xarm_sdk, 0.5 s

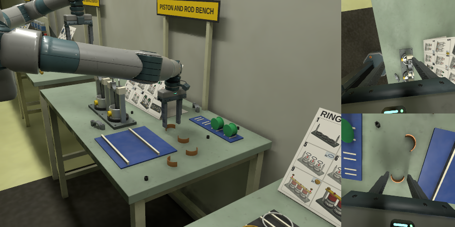R 735 -117 39, 0 0 -100, -100 -3 0, 65. L 501 380 328, 0 0 -100, 100 3 0, 100. Base. Camera 31 -1158 604, 51 77 -38, 83 -55 1
right.set_servo_cartesian([735.3, -116.6, 39.2, 179.8, 0.1, -88.3])
right.set_gripper_position(434)
left.set_servo_cartesian([501.0, 379.6, 328.5, -179.9, 0.2, 91.6])
left.set_gripper_position(662)
base.move(0.0, 0.0, 0.0)

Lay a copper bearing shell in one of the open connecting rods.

right.set_servo_cartesian([735.5, -117.1, 27.5, 179.9, 0.1, -88.4])
left.set_servo_cartesian([500.9, 379.5, 328.6, -179.9, 0.1, 91.6])
